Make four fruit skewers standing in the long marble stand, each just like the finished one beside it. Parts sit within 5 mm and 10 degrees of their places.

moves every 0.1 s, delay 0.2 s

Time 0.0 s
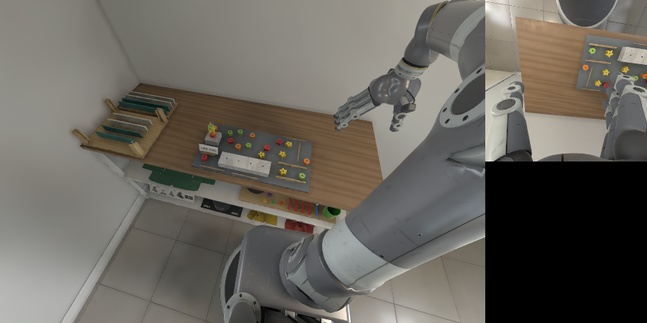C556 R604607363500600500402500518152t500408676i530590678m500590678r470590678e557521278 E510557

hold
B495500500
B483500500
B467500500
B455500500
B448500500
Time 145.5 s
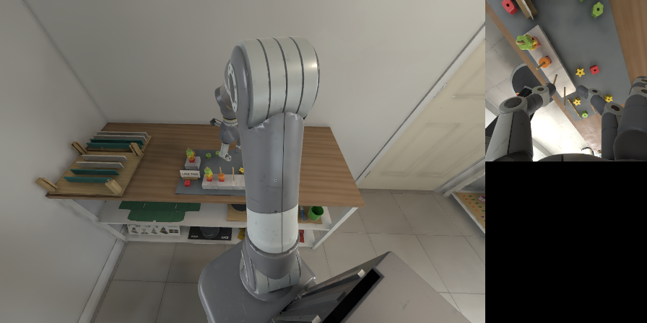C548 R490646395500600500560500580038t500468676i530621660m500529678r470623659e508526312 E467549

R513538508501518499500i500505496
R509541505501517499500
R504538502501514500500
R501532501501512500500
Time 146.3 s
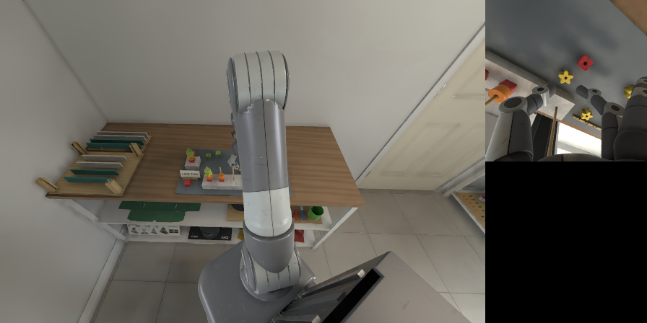C548 R500675401500600500590500544038t500468676i530624658m500529678r470625657e505536331 E467549

hold
hold
R500509500
R500519500
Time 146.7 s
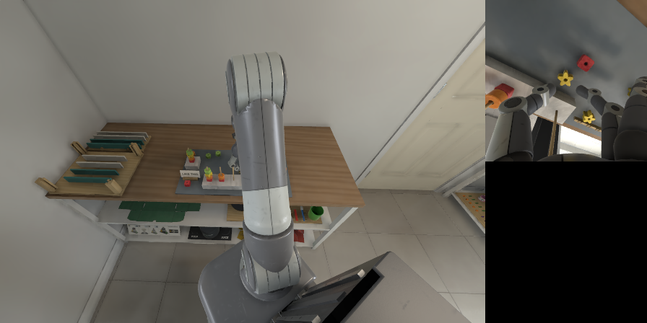C548 R500677401500600500591500542038t500468676i530623659m500529678r470625657e505537333 E467549

R500521500500499500500
R500518500
R500510500
hold
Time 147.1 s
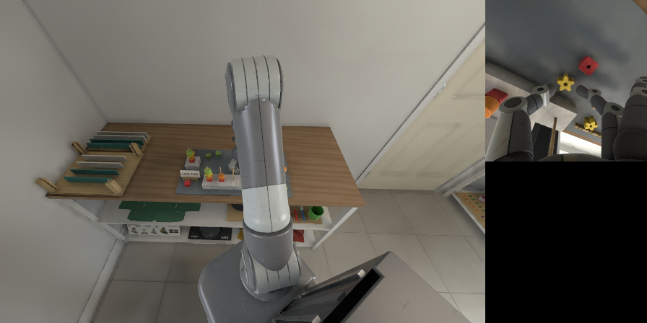C548 R500684401500600500590500543038t500468676i530623659m500529678r470625657e504540337 E467549

Ri500503497
hold
Rt500505500i500502498m500497501
Rm500496501
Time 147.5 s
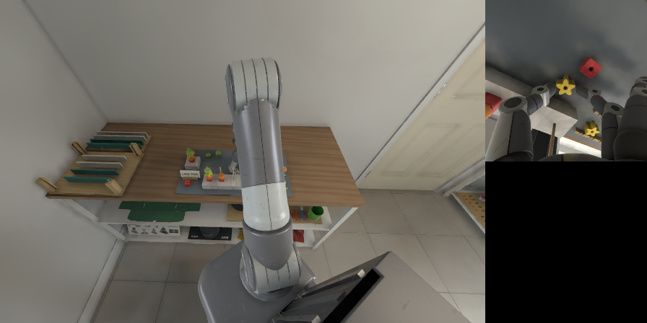C548 R500686401500600500590500543038t500468676i530622659m500529678r470625657e504541338 E467549

Rt500505500m500496500
Rt500505500m500494500
Rt500505500m500494500
Rt500505500
Rt500505500m500494500
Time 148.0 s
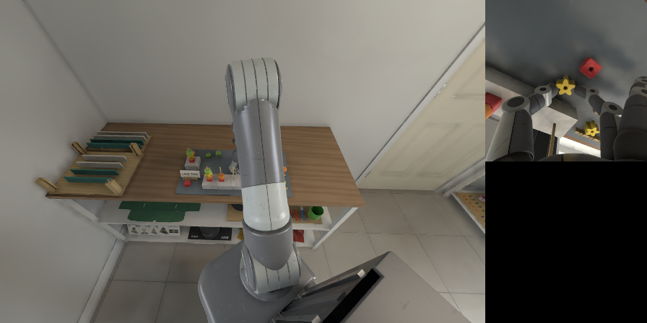C548 R500686401500600500590500543028t500474676i530622660m500525678r470625657e504541338 E467549

Rt500505500m500494500
Rt500502500m500498500
Rt500503499i500502498m500495498r500498501
Rt500506498i500499501m500491496r500493506
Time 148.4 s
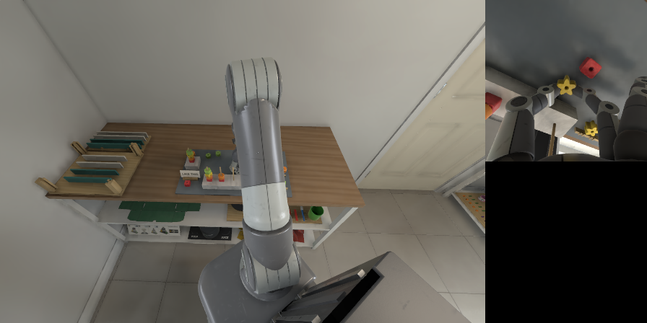C548 R500685401500600500590500543018t500478676i530622660m500520679r470625657e504540338 E467549

Rt500508497i500495504m500487495r500493506
R500499499i500492506r500492506
R500490499t500509497i500491507m500487495r500492506e504495494
R500479500500499500500i500492506r500492506e505490488
R500466500500496500500i500492505r500492505e505486480
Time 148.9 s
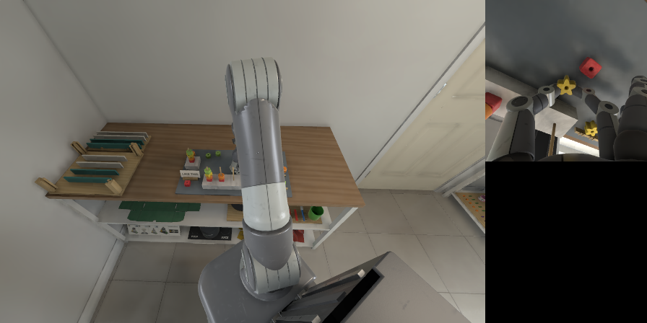C548 R500685401500600500590500543016t500479676i530615665m500518678r470616663e505540337 E467549

R499456500500493500500t500508497i500496503r500492505e506483474
R498450499500491500500i500497502r500492505
R496449496500489500500i500496502r500492505
R488454489499487500500i500499501r500492505
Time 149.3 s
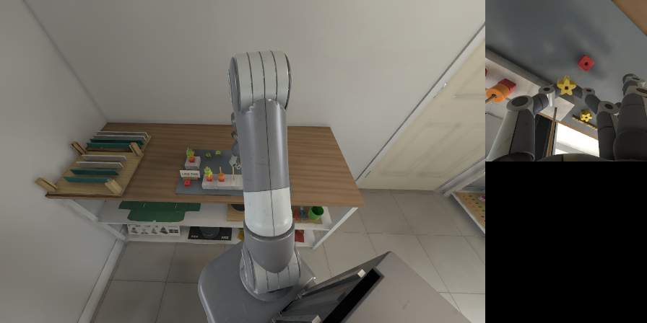C548 R500671401500600500588500548016t500480676i530608670m500518678r470608669e506534329 E467549

R478460481499486500500i500499501r500492504
R470470474499486499500i500497501
R466480470499487499500i500499500
R468489472499489500500i500502499r500498501
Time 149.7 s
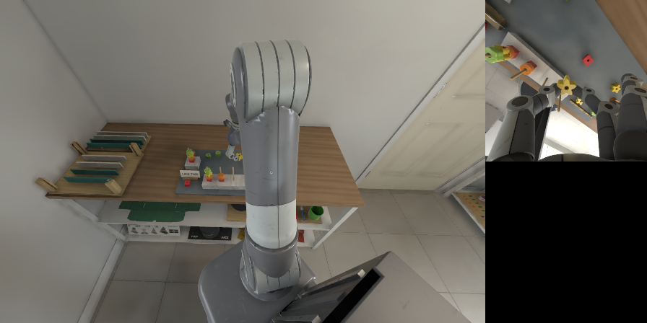C548 R495651396500600501577500564016t500480676i530607671m500519678r470599675e508527315 E467549

R473493476499491501500
R481496482499494500500
R487498487500496500500
R493499494
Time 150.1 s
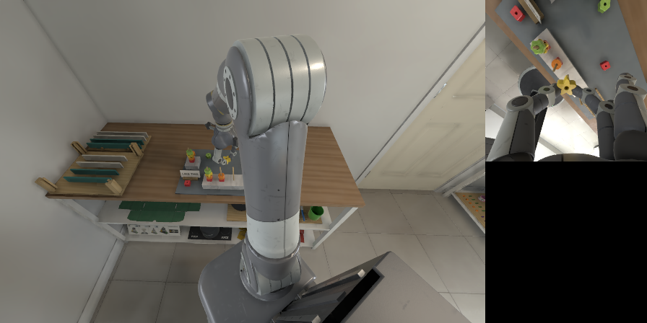C548 R480644383500600500564500577016t500480676i530604673m500519678r470595676e507523303 E467549

hold
hold
R500501501499500500500
hold
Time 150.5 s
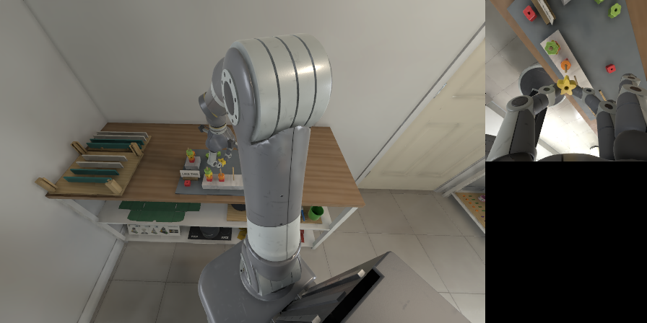C548 R478644381500600501562499578016t500480676i530606672m500519678r470595676e507523302 E467549

hold
R496506502
R492512504
R492515505
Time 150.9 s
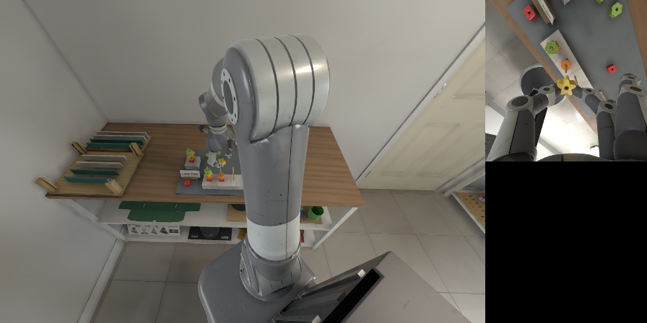C548 R478644381500600500562500578016t500480676i530606672m500519678r470595676e507523302 E467549

R495515503
R499512501
R500511500
R500515500
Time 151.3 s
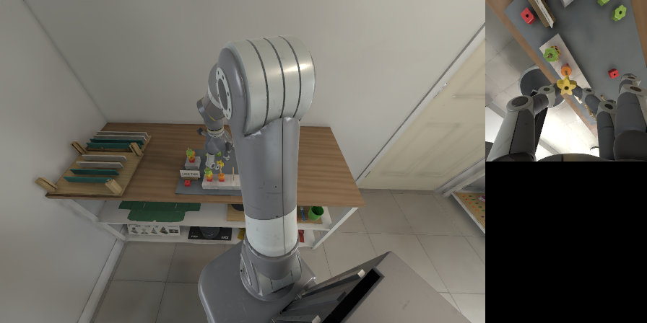C548 R475651383500600500562500578016t500480676i530606672m500519678r470595676e504525308 E467549

R500522500
R500527500
R501527500
R500521499
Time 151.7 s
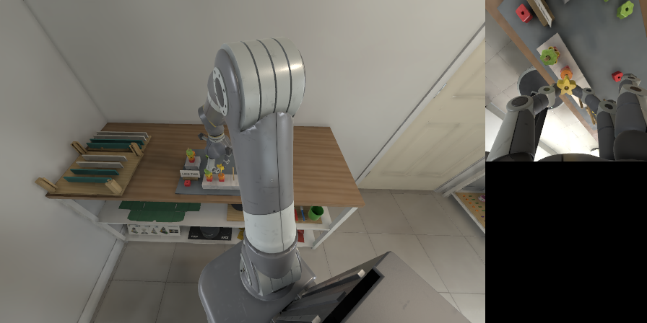C548 R475657383500600500562500578016t500480676i530606672m500519678r470595676e503526312 E467549

R500513499
R500506499
hold
hold
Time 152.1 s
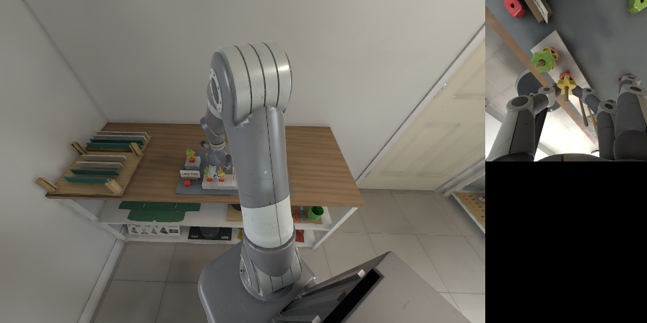C548 R475667383500600500562500578016t500480676i530606672m500519678r470595676e501529317 E467549

Rt500506498m500490497
R500500500500499500500t500502499i500501500m500497499
Rt500499500m500501500
R500498500500500500500t500498500m500502500
R500490500t500497500i500500501m500503500
